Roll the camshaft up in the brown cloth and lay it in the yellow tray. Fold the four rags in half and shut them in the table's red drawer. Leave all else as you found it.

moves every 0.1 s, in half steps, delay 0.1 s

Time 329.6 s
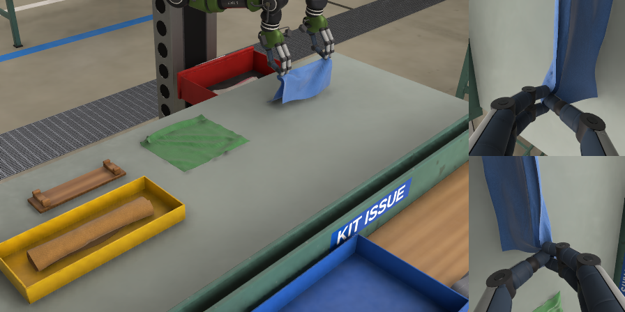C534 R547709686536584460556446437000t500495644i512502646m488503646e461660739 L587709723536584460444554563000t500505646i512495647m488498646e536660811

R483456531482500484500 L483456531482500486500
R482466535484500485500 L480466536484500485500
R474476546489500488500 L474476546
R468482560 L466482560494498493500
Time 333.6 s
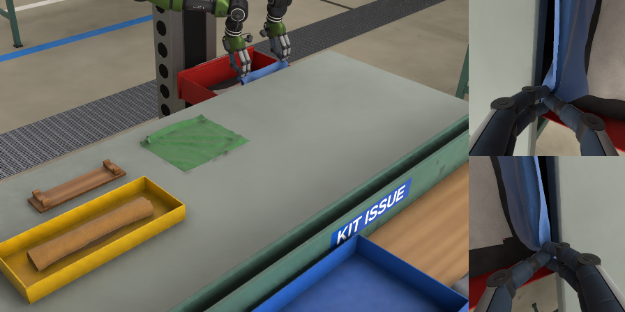C534 R515736736530590468562456435000t500495644i512502646m488503646e426656743 L555736774530590468438544565000t500504645i512495647m488498646e516652856

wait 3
R498506500502498501500 L498506500502502501500
R495512503505498503500 L497512503
R491518506 L494518508505502503500
R488520511505500503500 L492520510505500503500
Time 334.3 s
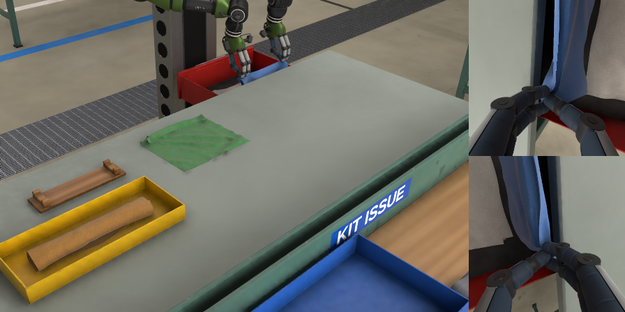C534 R515737736529590469562457435000t500495644i512502646m488503646e426657743 L555736774530590469438543565000t500504645i512495647m488498646e516652855

R485522516505500503500 L487524514
R480524519 L482524519503500503500
R475526525503500503500 L477526524
R472528530 L473530532503500503500
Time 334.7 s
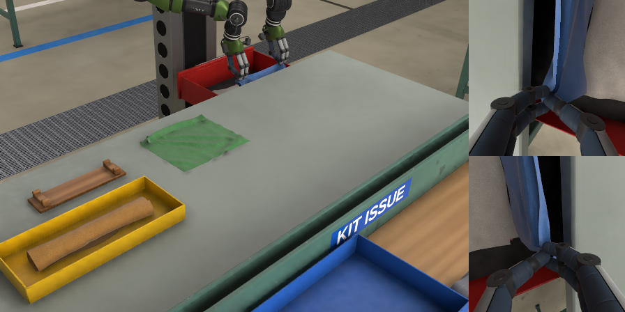C534 R513740738528592471563460434000t500495644i512502646m488503646e426656743 L553740776528591471437541566000t500504645i512495647m488498646e517652855

R468534535503500503500 L468534537503500503500
R462540538505500503500 L463540542503500503500
R461542543505500503500 L460542545505500503500
R459544543505500503500 L459544543505500505500
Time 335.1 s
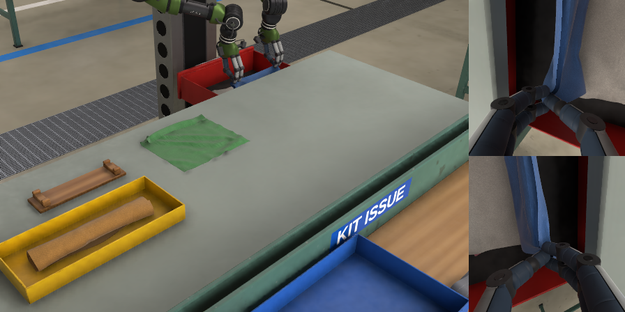C534 R508746744526592472564462433000t500495644i512502646m488503646e425656740 L548746782527592472437538567000t500504645i512495647m488498646e517651859

R461542541505500503500 L463542542
R464540536505500505500 L466540537503500503500
R467536533 L469536534503500503500
R471534532 L471534532503500503500
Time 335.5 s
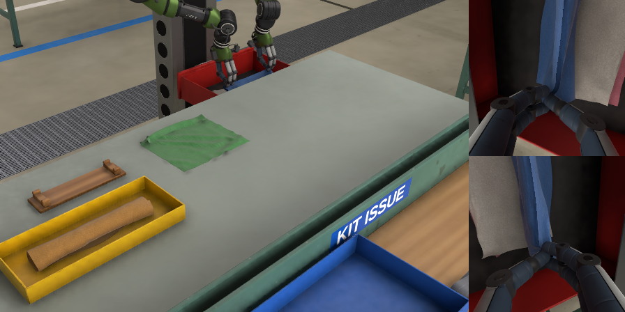C534 R502752750525593474564464432000t500495644i512502646m488503646e424656737 L542752788525593474436536568000t500504645i512495647m488498646e521650862

R474530529503498503500 L474530529503500503500
R476528527 L476528527503500503500
R477524524505500503500 L475524525
R477524522 L477524524502500501500
